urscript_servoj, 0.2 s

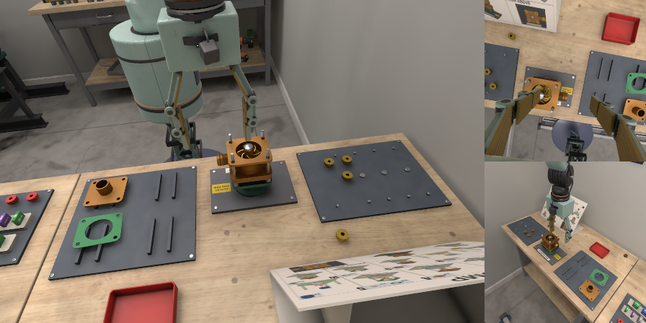R joints 74 33 120 -3 26 17, 209 -634 199, -1 -3 -100, -100 -3 1, 120. Torso joints 243. Camera 234 -1087 563, 4 70 -71, 99 -12 -7
servoj([1.2851, 0.5761, 2.0859, -0.0452, 0.4505, 0.2959])
rq_move(82)
set_torso([0.243])

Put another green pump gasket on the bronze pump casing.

servoj([1.3579, 0.5835, 2.1024, -0.1054, 0.4181, 0.2604])
